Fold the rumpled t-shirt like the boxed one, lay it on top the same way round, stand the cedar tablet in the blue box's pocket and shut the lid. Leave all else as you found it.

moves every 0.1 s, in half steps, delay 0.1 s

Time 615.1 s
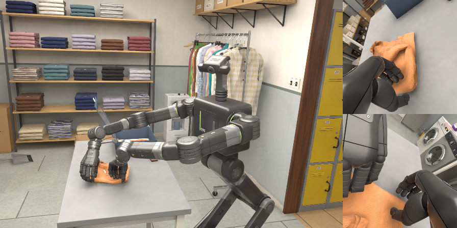C514 R406666571500600501492501400033t515523624i521571625m504571625r487572622l472574610e454614655 L441666571500600500549500413034t515477624i521429625m504429625r488429622l472427610e520603519

R504504501 L502502500
R502504499 L502504500
R502504499 L502504499
R502504499
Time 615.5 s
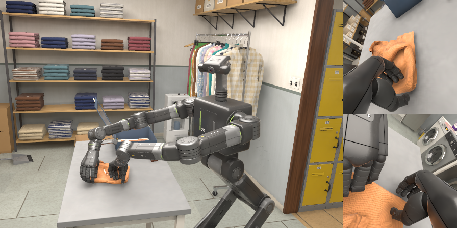C514 R406667571500600501492501400033t515523624i521571625m504571625r487572622l472574610e454614655 L441667571500600500549500413033t515477624i521429625m504429625r488429622l472427610e520604520

Rt500500501 L502502499i500500501
R502502500
R502502500t500500501
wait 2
Li500499500
hold
Rt500506500i500497500m500496500r500496500l500497500 Lt500497500i500505500m500504500r500504500l500503499
Rt500507499i500496500m500495500r500495500l500496500 Lt500496500i500506500m500505500r500505500l500504499
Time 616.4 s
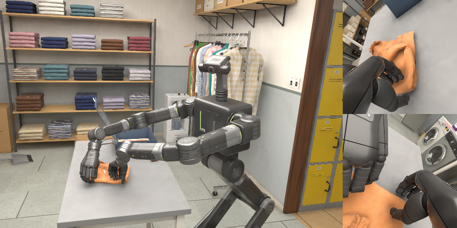C514 R406667571500600501492501400033t515523625i521571625m504571625r487572622l472574610e454614655 L440667571499600500549500413033t515477624i521430626m504429625r488429622l472427610e520604520

Rt500507499i500496500m500495500r500495500l500496500 Lt500496500i500506500m500505500r500505500l500505500
Rt500507499i500495500m500495500r500495500l500495500 Lt500496500i500507499m500505500r500505500l500505500
Rm500495500r500495500l500495500 Lt500497500i500506499m500505500r500505500l500505500
Ri500495500m500495500r500495500l500494500 Lt500497500i500506500m500504500r500505500l500505500
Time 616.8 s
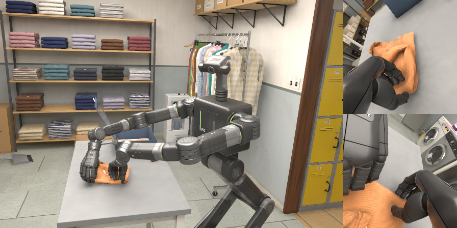C514 R406668571500600501492501400022t515528624i521566625m504565626r487566622l472569610e454614655 L440667572499600500549500413023t515473624i521436626m504435625r488435622l472433609e520604520

Rt500504500i500495500m500494500r500495500l500494500 Lt500496500m500504500r500505500l500505500
Rt500504500i500495500m500494500r500495500l500494500 Lt500496500i500505500m500504500r500505500l500505500
Rt500505500i500495500m500494500r500495500l501494500 Lt500496500i500506499m500504500r500505500l500505500
Rt500506500i500494500m500494500r500495500l501494500 Lt500496500i500506499m500504500r500505500l500505500
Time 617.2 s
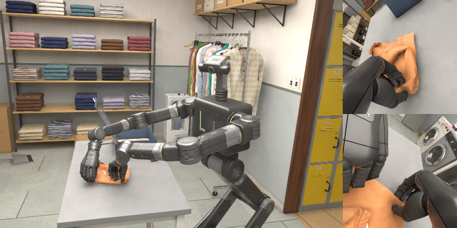C514 R406667571500600501492501400013t515531625i521560626m504558626r487559622l472561610e454614655 L440667572499600500549500413014t515469624i521441626m504440625r488441622l472439609e520604520

Rt500507500i500494500m500494500r500495500l500494500 Lt500495500i500506500m500504500r500505500l500505500
Rt500503499i500494499m500494499r500495500l500494499 Lt500495500i500505500m500505500r500505500l500505500
Ri500493499m500493499r500495500l500494499 Lt500494500i500507499m500505500r500505500l501505500
Ri500493499m500494499r500494500l500495500 L505504497t500493500i500508498m500505500r500505500l501505500
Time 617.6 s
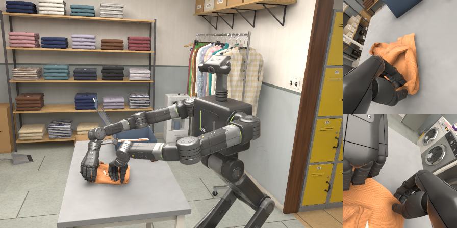C514 R406667571500600501492501400006t514532626i521555626m504553626r487553622l472554609e454614655 L440667572499600500549500413006t515466625i521446626m504445625r488447622l472446609e520604520

Lt500492499m500506500r500504500
Rt501507499i500497499m500498499 Lt501496499i500503499m500506500
Rt502518495i499492497m501495497 Lt501491498i499504499m500502499l500501500
Rt503529489i498487494m501492495 Lt502479494i499509497m501504497
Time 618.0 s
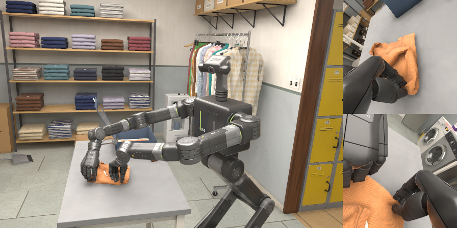C514 R407667570500600501492501400004t514531625i521551626m504549626r487548622l472549610e454614654 L440667572499600500549500413002t514466626i522449626m504449627r488452622l473450609e520604520

Rt504534486i498485493m501490495 Lt503469488i498514494m501506496
Lt504465484i498518492m501509495
hold
Rt504535486i497486494
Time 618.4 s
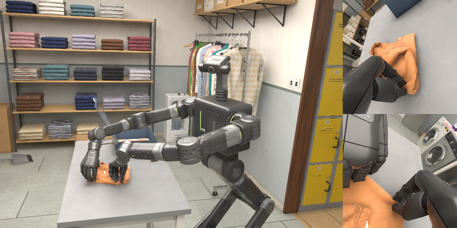C514 R407667570500600501492501400001t514532625i522548625m504549626r487547622l472549609e454614654 L440667571499600500549500413000t514463626i520449626m504448626r488452622l473451609e520604520

hold
Ri497485493
hold
hold
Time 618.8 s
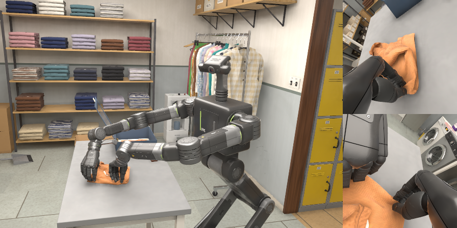C514 R407667570500600501492501400001t514533625i520550626m504549627r487547622l472549609e454614655 L441667571499600500549500413000t514463626i520448626m504448626r488452622l473451609e520604520

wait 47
L502502499
R501496504500500500500 L502494500
R501488504498498500500 L503486503498498500500
R501480506 L503478505
R502474507498498500500 L503474505496498499500
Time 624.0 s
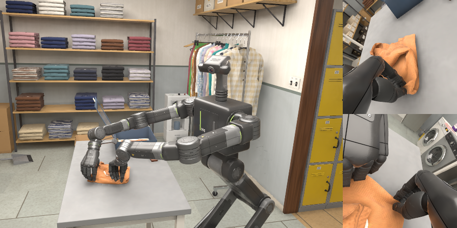C514 R406666571501600500493500400001t514534625i520551626m504549627r487547622l472549609e454614655 L440666572500600499550499413000t514463626i519448626m504448626r488452622l473451609e520604520

R504468507498496501500 L505470505496498499500
R505466505496496501500 L506468508496498499500
R504466507496496499500 L504466507
R504466507 L504466507498498500500
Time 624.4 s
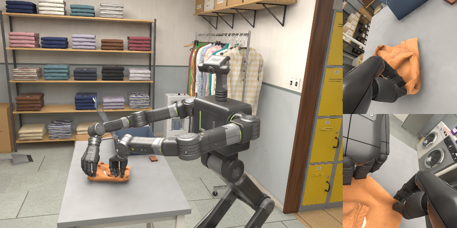C514 R407661572500600498495498400001t514534625i520551626m504549627r487547622l472549609e453613658 L441661573500600497551497414000t514463626i519448626m504448626r488452622l473451609e520600519

R504464507498496500500 L504464509496498499500
R504460507496496499500 L503462511496496499500e494468507
R504460509496496499500 L503462511496496499500e494468509
R504460509498496500500 L505460512496498499500e494468509
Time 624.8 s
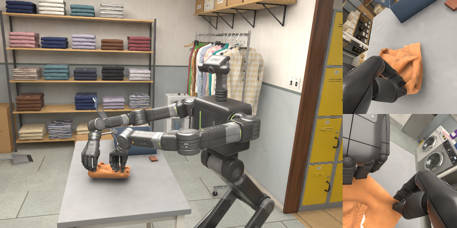C514 R407654574501600496498496400001t514534625i520551626m504549627r487547622l472549609e453611660 L441654575501600495552495415000t514463626i519448626m504448626r488452622l473451609e519595520

R506458510498496500500 L505460514496498499500
R506456510496496499500 L505458514496498499500
R505454514496496499500 L504454516496496499500
R506454516496494499500 L505452520496496499500
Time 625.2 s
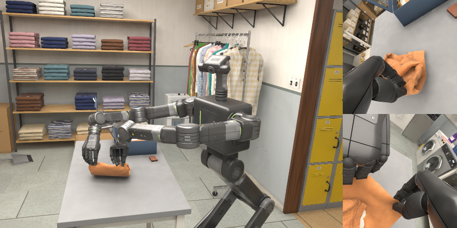C514 R407647576502600494500494400001t514534625i520551626m504549627r487547622l472549609e452608662 L441647577502600492554492416000t514463626i519448626m504448626r488452622l473451609e518589521

R508452518496494499500 L506450524494496499500
R508448518496494501500 L508450527494496499500
R507446520496494501500 L508448527494496499500
R507446520496494499500e498476518 L507446529e493478521
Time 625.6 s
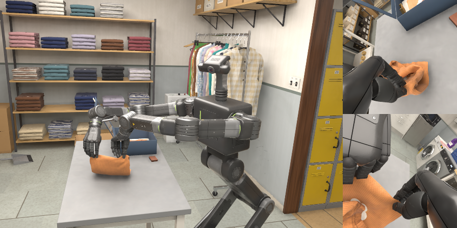C514 R408638579502600491504491400001t514534625i520551626m504549627r487547622l472549609e452606665 L442638582503599489556489418000t513463626i519448626m504448626r488452622l473451609e517582524

R509446523496494499500 L507446529496498499500e492478523
R509446523496494499500 L507446529496496499500e492478525
R509444521496494499500 L507444529494496499500e492464531
R509444521496494499500 L508444527494496499500e495466530
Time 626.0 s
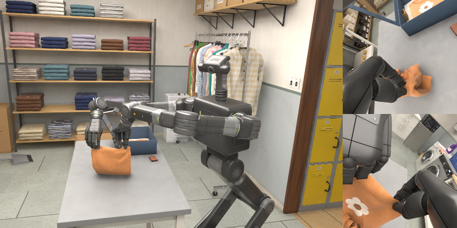C514 R409628583503599488508488401001t514534625i519551626m504549627r487547622l472549609e452601669 L443628587504599486557486419000t513463626i519448626m504448626r488452622l473451609e516577527

R512446517496494499500 L510446525494496499500e492466531
R510444517496496499500 L509446521496496499500e498468526
R512448511496496499500 L512448517496496499500
R512448509496494499500 L512448511496498499500
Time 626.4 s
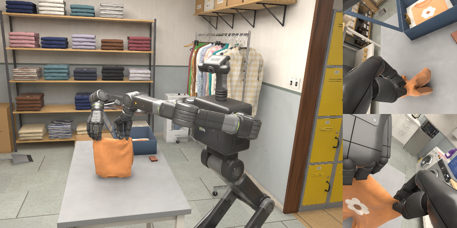C514 R411618587504599486511485402001t514535625i519551626m504549627r487547622l472549609e452598671 L444618592505598482559483421000t513463626i519448626m504448626r488453622l473451609e515570532

R514448503496494499500 L513450507494498499500
R514452501496494499500 L511452505494496499500
R516454500496496499500 L514452503
R516452500496496499500 L516452502496496499500
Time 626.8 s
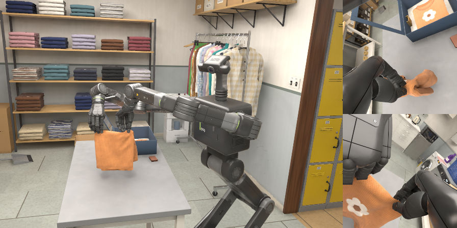C514 R413609588505598483515482403001t514535625i519552626m504549627r487547622l472549609e452595671 L446608593507598479561479423000t513463625i519448626m504448626r488453622l473451609e516565535

R519454497496496499500 L518454500496498499500
R522456495498496500500 L518456500496498499500
R524458496498496500500 L520458501496498499500e510470511
R522458495496496499500 L520460501496496499500e510470511
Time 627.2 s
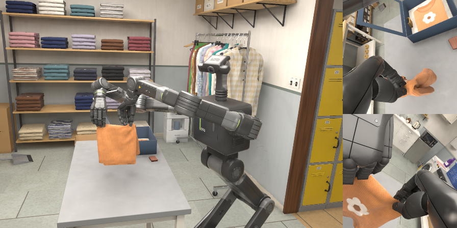C514 R416600587506598481517480403001t514535625i519552626m504549627r487547622l472549609e451592671 L448600594508597477562477425000t513463625i519448626m504448626r488453622l473451609e517560537

R524458494496496499500 L523460499496496499500e512464511
R525460492496496499500 L522460501496498499500e512470509
R525462492498496500500 L523462499496498499500e512472509
R523464489498496500500 L522464501
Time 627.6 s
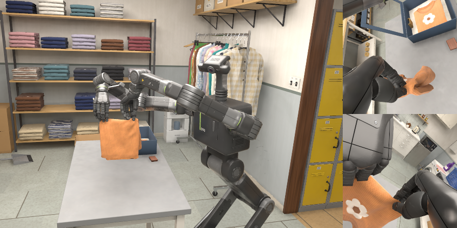C514 R420593586508597479519478404001t514535625i519552626m504549627r487547622l472549609e451590670 L452593594509596475563475426000t513463625i519448626m504448626r488453622l473451609e520553538

R523466489498496501500 L521466499496498499500
R523468489498496501500 L520468501
R523470489498496500500 L520470501496498499500
R521470491 L520474501
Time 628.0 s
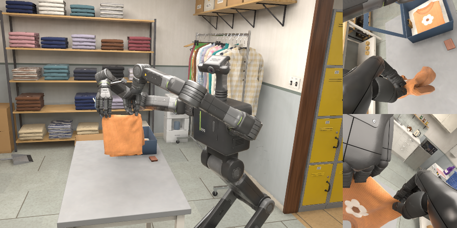C514 R424587584508597478522476405001t514535625i519552626m504549627r487547622l472549609e451588669 L455587594510596473564473428000t513463625i519448626m504448626r488453622l473451609e522549539

R514482493498498500500 L513482499
R509490496 L507492498
hold
hold
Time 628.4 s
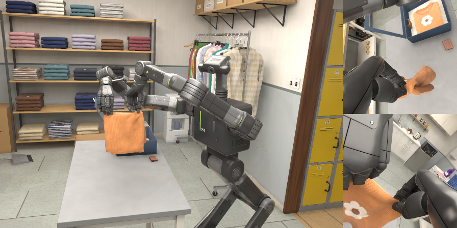C514 R426584583508597477523475406001t514535625i519552626m504549627r487547622l472549609e451586667 L457584594510595472564472428000t513463625i519448626m504448626r488453622l473451609e523548539

R502498500
hold
hold
hold
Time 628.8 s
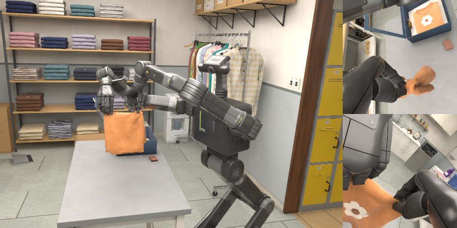C514 R426584583508597477523475406001t514535625i519552626m504549627r487547622l472549609e451586667 L457584594510595472564472428000t513463625i519448626m504448626r488453622l473451609e523548539

hold
hold
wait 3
R503506513500502500500 L503506511
R502516527500504500500 L502516523500502500500
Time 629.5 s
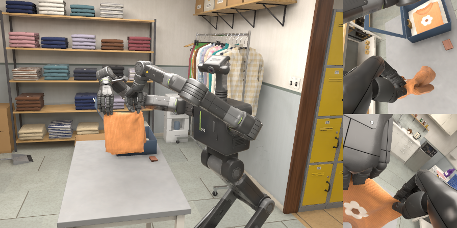C514 R426584583508597477523475406001t514535625i519552626m504549627r487547622l472549609e451586667 L457584594510595472564472428000t513463625i519448626m504448626r488453622l473451609e523548539

R499524537500506500500e507512545 L503526532
R499526539e509512546 L502528533500504500500
R499528537502504500500e510516542 L503528532500504500500
R502528535502506500500 L503528530500504500500
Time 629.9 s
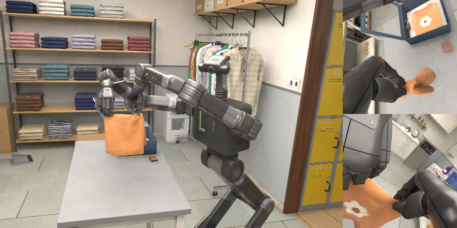C514 R425589589508597476520475405001t514535625i519552626m504549627r487547622l472549609e452589675 L457589599510595472563472427000t513463625i519448626m504448625r488453622l473451609e521549541

R500528533 L502528527500504500500
R500530533500506500500 L501530529502504500500
R501532531500506500500 L502532527502504500500e490510516
R501532531500506500500 L502534525500506500500
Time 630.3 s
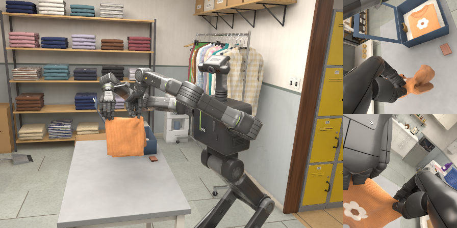C514 R425595596507597477517476404001t514535625i519552626m504549627r487547622l472549609e454592682 L457594605509595472561472425000t513463625i519448626m504448625r488453622l473451609e519552544

R500532525502506500500 L503534521500506502500
R501532521502506500500 L504534517500506502500
R501534513502506500500 L503534511
R501536511 L502534507500502500500
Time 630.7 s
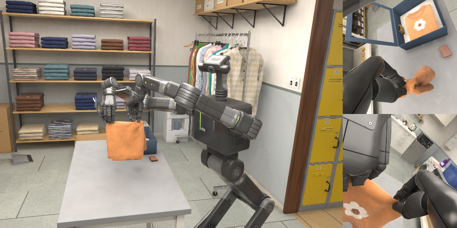C514 R424602601506597477513476404001t514535625i519552626m504550627r487547622l472549609e457595689 L456602610508595471558472423000t513463626i519448626m504448625r488453622l473451609e517554546

R502536507500502500500 L502536507
R501536506 L502538507
R501536504 L503538505
R501538502 L501538502
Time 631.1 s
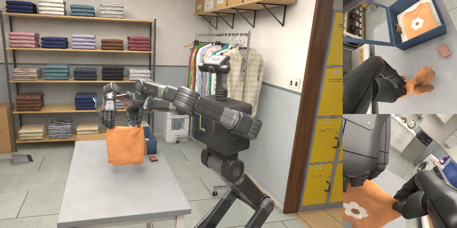C514 R424609603505597477511477403001t514535625i519552626m504550627r487547622l472549609e459598692 L456609611508595471557472423000t514463626i519448626m504448625r488453622l473451609e516558546

R504536501 L502536500e489534495
R504534499 L502534499
R504530493502500500500 L506532491502500500500
R506528483 L508528483504500501500
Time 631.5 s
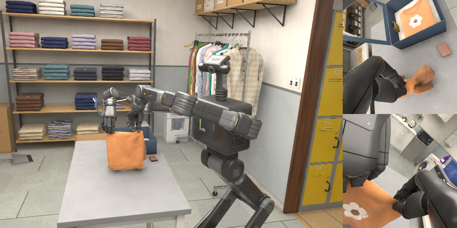C514 R424616604505597477511477403001t514535625i519552626m504550627r487547622l472549609e460601694 L456617612508595471557472423000t514463626i519448626m504448625r488453622l473451609e514563545

R509526471504500501500 L511526472506502501500
R513526462 L513526462e505528454
R515526456504500501500e491504479 L513526454504500501500e506534450
R513526454504500501500 L513526454504500501500e506534450
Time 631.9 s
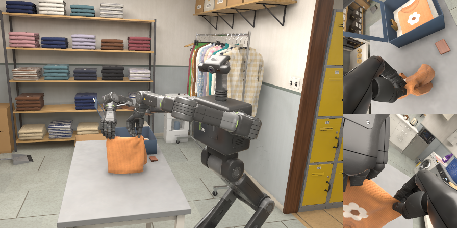C514 R425622599505598479511478403001t514535625i519552626m504550627r487547622l472549609e459603692 L457622607507596474557475422000t514463625i519448626m504448625r488453622l473451609e514567538

R513524456 L513524456504500501500
R515530456504500501500 L514530458504500501500
R514532458503500503500 L515532456506500501500
R513532456505500503500 L513534456506500501500
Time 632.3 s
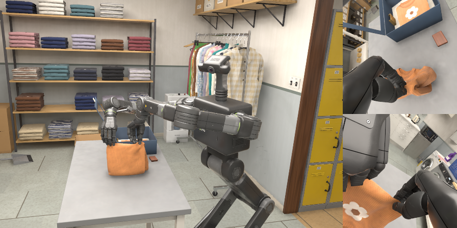C514 R427628591505598481511481403001t514535625i519552626m504550627r487547622l472549609e457605687 L459628599506597476557477421000t514463625i519448626m504448626r488453622l473451609e517572528

R513534456506500501500 L513534454508500502500
R513534456506502501500 L513534456506500501500
R513534456 L515536456506500501500
R513536456503500503500 L515536456506500501500
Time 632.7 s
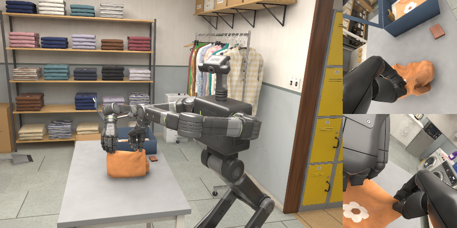C514 R429635582504599485511484402001t514535625i519552626m504549627r487547622l472549609e456607680 L461635590505598481557482420000t513463625i519448626m504448626r488453622l473451609e520578519

R512536458506500501500 L515536456506498501500e524522461
R512536458506500501500 L512534458506500501500
R512534460506500501500 L512536460508500502500
R512534462506500501500 L512536462508500502500
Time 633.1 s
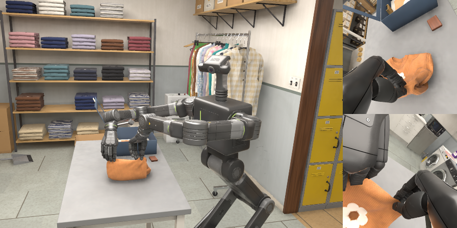C514 R431642574503599488511488401001t514535625i519552626m504549627r487547622l472549609e454610673 L464642582504599485558485420000t513463625i519448626m504448626r488453622l473451609e525583511

R513534462506500501500 L514536460508500502500
R514534460505500503500 L514534460508500502500
R511534464505500503500 L513534462508500502500
R511532466505500503500e497504464 L511532466506500501500
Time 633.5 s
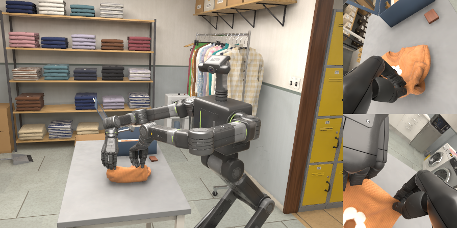C514 R433650567502600492511492401001t514535625i519552626m504549627r487547622l472549609e454612666 L466650575503599490558490419000t513463625i519448626m504448626r488453622l473451609e531589504

R510530469506500501500 L510532467506500501500
R510526469506500501500 L509528471506500501500
R509526473 L509526473506500501500e523518481
R508522477503500503500 L510522478506500501500
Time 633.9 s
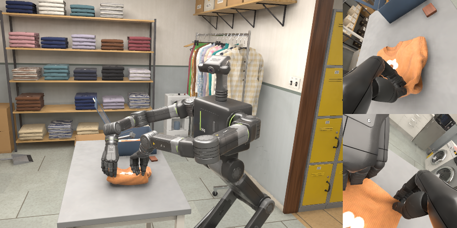C514 R434656561501600496512496401001t514535625i519552626m504549627r487547622l472549609e453613659 L467656569502600494558494419000t513463625i519448626m504448626r488453622l473451609e536595499

R507520481 L507520479
R507518481504500501500 L507518481503500503500
R506518483 L506516483503500503500
R506516485504500501500 L506516483504500501500
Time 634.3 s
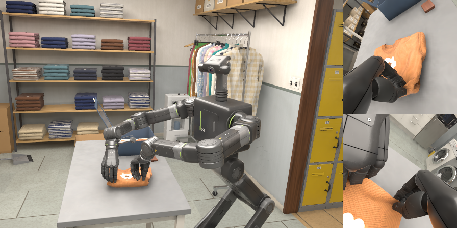C514 R435661557500600498512498401001t514535625i519552626m504549627r487547622l472549609e454615655 L468660565501600497558497418000t513463625i519448626m504448626r488453622l473451609e539598497

R505512487 L505514487504500501500
R505510489 L505512489
R504506493 L504506493502500500500
hold
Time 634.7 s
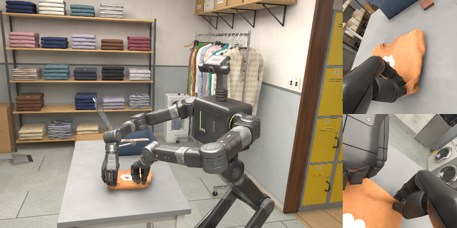C514 R436664554500600500512500401001t514535625i519552626m504549627r487547622l472549609e454616651 L469664562500600500558499418000t513463625i519448626m504448626r488453622l473451609e541601495

hold
R502496500502500500500
hold
hold
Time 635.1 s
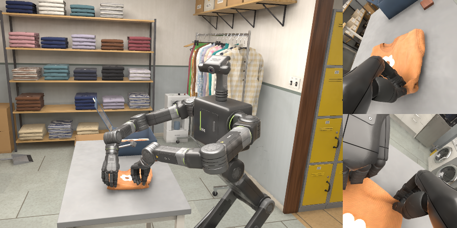C514 R436664554500600500512500401001t514535625i519552626m504549627r487547622l472549609e455616651 L469664562500600500558500418000t513463625i519448626m504448626r488453622l473451609e542601495

hold
hold
hold
R502498500
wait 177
Rt504529488i500484493m501492495r500502500l500502500
Rt502513495i501498498m500505498r499511501l499509501
Rt501494499i502514501m500520501r499521500l499520501
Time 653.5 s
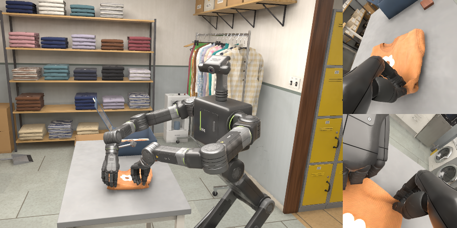C514 R436664554500600500512500401001t514535625i520552626m504550627r487548622l472550609e454616651 L469664562500600500558500418000t513463625i519448626m504448626r488453622l473451609e542601495

Rt501486500i501518500m500519499r499522500l499521500
Rt501482501i501520499m501515499r501514499l501515499
Rt500489500i500510498r501507500
Rt500497499i500503499r501502500l501504499
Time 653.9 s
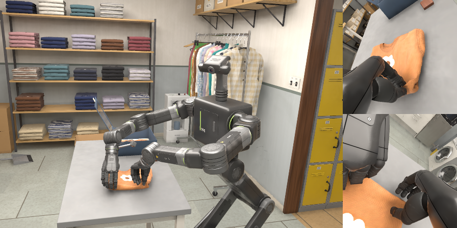C514 R436664554500600500512500401034t515522625i521572626m504570626r487571622l471572610e454616651 L469664562501600500558500418000t513463625i519448626m504448626r488453622l473451609e542601495

Rt500501500m500501500
Rt500501500
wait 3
R502494500
R502486500
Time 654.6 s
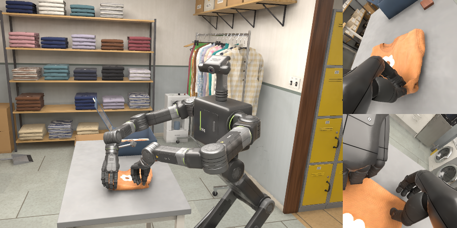C514 R436664554500600500512500401035t515522624i521572625m504572625r487572622l472575609e454616651 L469664562500600500558500418000t513463625i519448626m504448626r488453622l473451609e542601495

R502476500
R502472500
R501470502
R501470502500504500500
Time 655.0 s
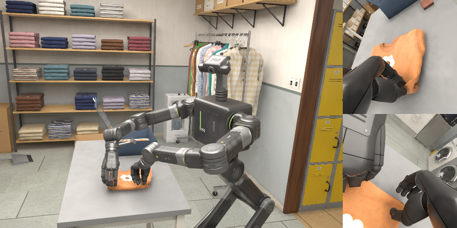C514 R436660554500600500512500401035t515522624i521572625m504572625r487572622l472575609e454615651 L469664562500600500558500418000t513463625i519448626m504448626r488453622l473451609e542601495

R503468505500506500500
R504468507500508500500
R505470512498508500500
R505472514498508500500
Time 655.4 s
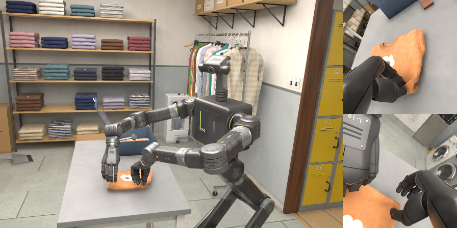C514 R436655555500600500508500400035t515522624i521572625m504572625r487572622l472575609e453612652 L469664562500600500558500418000t513463625i519448626m504448626r488453622l473451609e542601495

R504474516500508500500
R504476516500508500500
R505482512
R504490507500502500500
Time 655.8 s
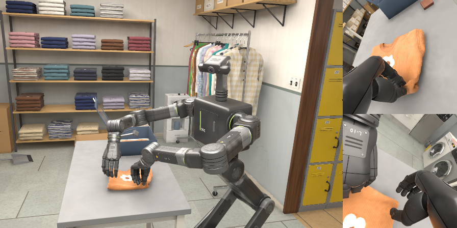C514 R437650557500600500503500400035t515522624i521572625m504572625r487572622l472575609e453611656 L469664562501600500558500418000t513463625i519448626m504448626r488453622l473451609e542601495

hold
hold
hold
R502494515500508500500e500490518
R503492532500514500500
